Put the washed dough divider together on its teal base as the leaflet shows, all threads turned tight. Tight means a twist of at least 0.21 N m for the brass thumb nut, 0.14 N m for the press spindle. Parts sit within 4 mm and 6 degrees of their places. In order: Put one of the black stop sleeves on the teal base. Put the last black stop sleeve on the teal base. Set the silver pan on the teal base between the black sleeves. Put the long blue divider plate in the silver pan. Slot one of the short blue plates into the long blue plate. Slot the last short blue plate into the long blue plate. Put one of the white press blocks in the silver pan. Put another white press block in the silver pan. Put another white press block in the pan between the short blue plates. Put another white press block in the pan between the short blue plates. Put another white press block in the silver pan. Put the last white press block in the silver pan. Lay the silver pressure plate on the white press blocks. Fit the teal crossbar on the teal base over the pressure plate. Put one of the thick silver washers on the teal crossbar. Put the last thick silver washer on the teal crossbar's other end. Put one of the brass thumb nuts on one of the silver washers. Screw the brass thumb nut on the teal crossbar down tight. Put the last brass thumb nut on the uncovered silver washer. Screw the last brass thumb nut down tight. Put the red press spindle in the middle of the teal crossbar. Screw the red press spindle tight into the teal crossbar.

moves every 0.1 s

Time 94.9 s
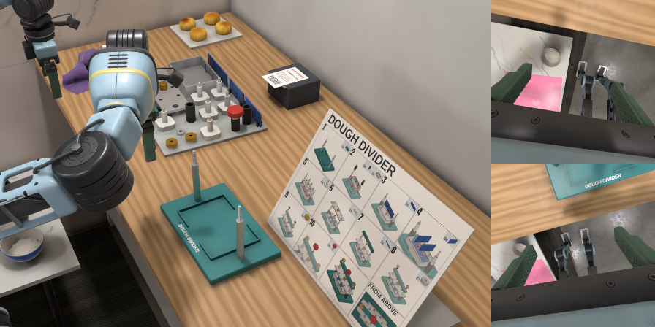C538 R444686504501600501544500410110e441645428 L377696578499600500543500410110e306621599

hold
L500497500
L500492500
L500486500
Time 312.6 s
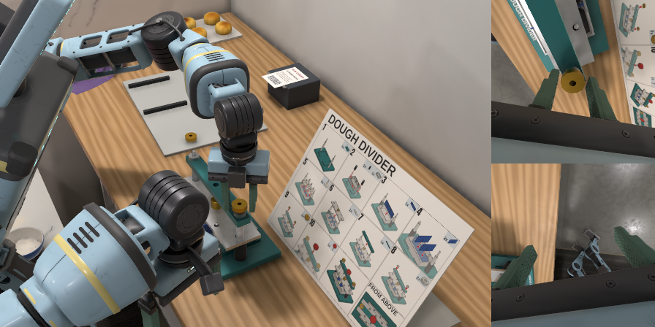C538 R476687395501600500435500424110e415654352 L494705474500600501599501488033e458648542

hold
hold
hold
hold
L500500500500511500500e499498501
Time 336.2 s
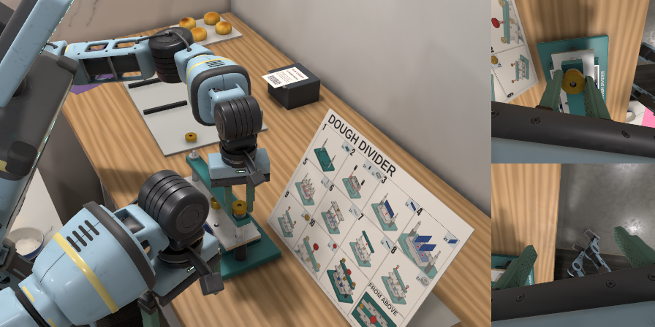C538 R476687395501600500435500424110e415653352 L494706473500600501400500494029e460657543

L499501500500549500500e500502502
L500501501500550500500
L500501501500550500500
L500501501500549500500e501504500
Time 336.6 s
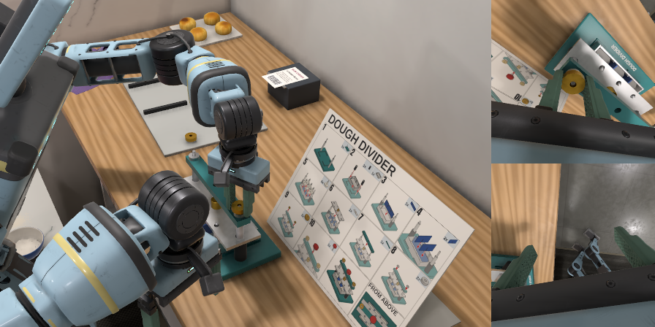C538 R476687395501600500435500424110e415653352 L494706473500600501422499563029e460658543

L500501501500548500500
L500501501500540500500
L500501501500529500500e500499501
L500501501500524501500
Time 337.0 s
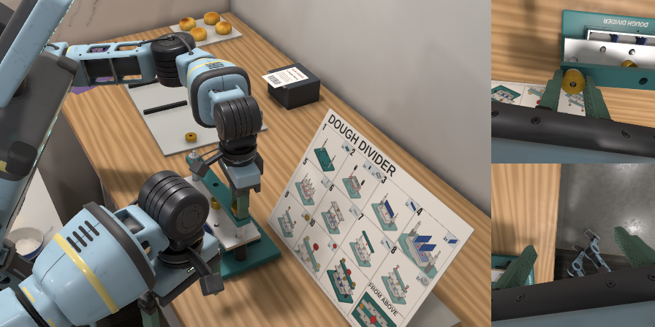C538 R476687395501600500435500424110e415653352 L494706473500600501470499595029e460659543

L500501501500522501500
L500501501500514500500
hold
hold
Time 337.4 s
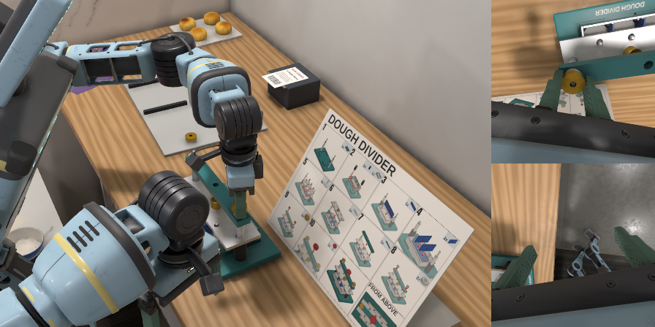C538 R476687395501600500435500424110e415653352 L494706473500600501490499599029e460659543

L500501501500505500500
L500501500500509500500
L500501500500507500500
hold
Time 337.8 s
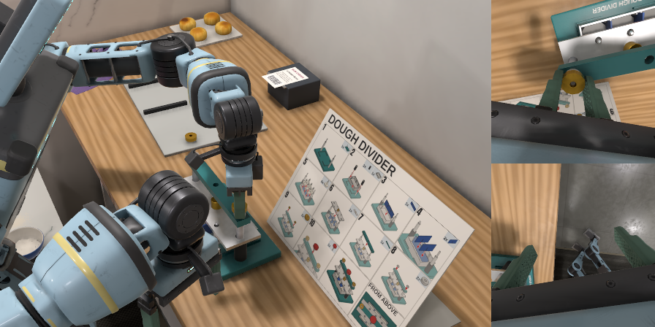C538 R476687395501600500435500424110e415653352 L494706473500600501498499600029e460659543

hold
L500501501500501500514
hold
hold
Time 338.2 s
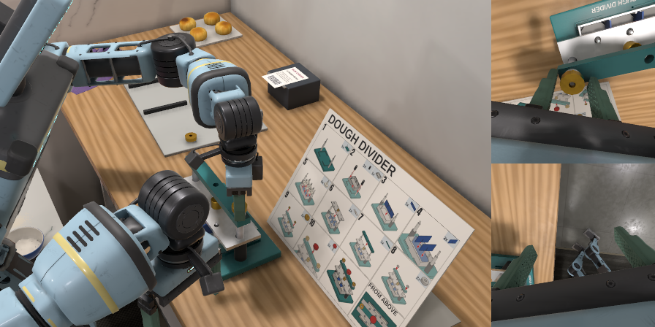C538 R476687395501600500435500424110e415653352 L494707474500600501498499600043e460659543

hold
L500498499
L500492499
L500484499
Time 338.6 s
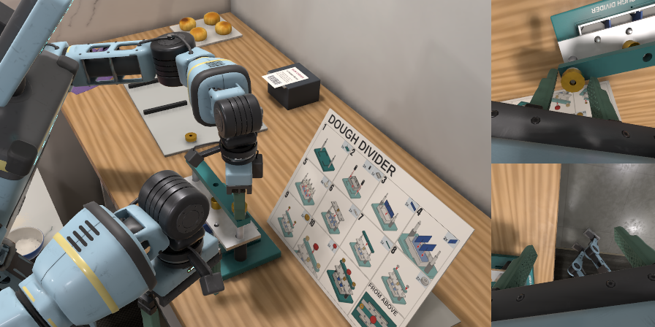C538 R476687395501600500435500424110e415653352 L494705474500600501499499600043e460659543

L500471500
Re500500500 L499460501500499500500e495477496
L498461506500497500500e496477500
L496470513500494500500e497482510
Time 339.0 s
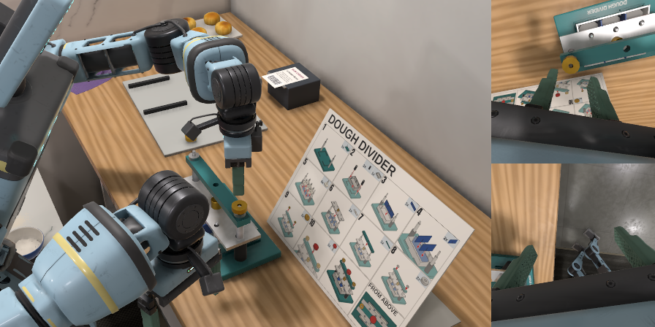C538 R476687395501600500435500424110e415653352 L493689475500600501496499600043e459651542

L493488523500489500500
L491503532500485500500
L489513539500483501500
L488517540500482501500
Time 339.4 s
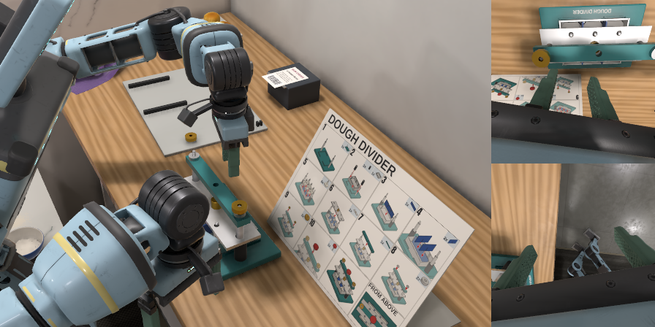C538 R476687395501600500435500424110e415653352 L489691489500600501473499596043e459650557

L487519541500482500500
L487518541500482500500e492507546
L488518541500481501500
L488518541500481501500
